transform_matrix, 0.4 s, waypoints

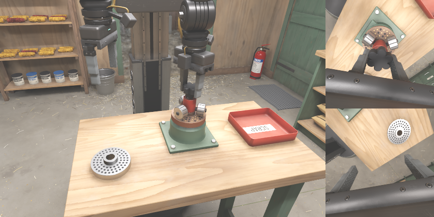R 457 -248 242, 0 0 -100, 90 -43 0, 110. L 487 -11 169, 0 0 -100, 92 40 0, 47. Base. Camera 1030 -253 462, -82 24 -52, 27 96 1
right matrix: 0.432 0.902 0.001 0.457 0.902 -0.432 0.004 -0.248 0.004 0.000 -1.000 0.242; gripper: 0.110
left matrix: -0.402 0.916 0.005 0.487 0.916 0.402 0.000 -0.011 -0.002 0.004 -1.000 0.169; gripper: 0.047
base: 0.000 0.000 0.000

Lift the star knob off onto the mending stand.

right matrix: 0.432 0.902 0.002 0.456 0.902 -0.432 0.004 -0.248 0.004 0.000 -1.000 0.242
left matrix: -0.967 0.256 0.005 0.486 0.256 0.967 -0.006 -0.011 -0.006 -0.004 -1.000 0.171; gripper: 0.038
base: 0.000 0.000 0.001
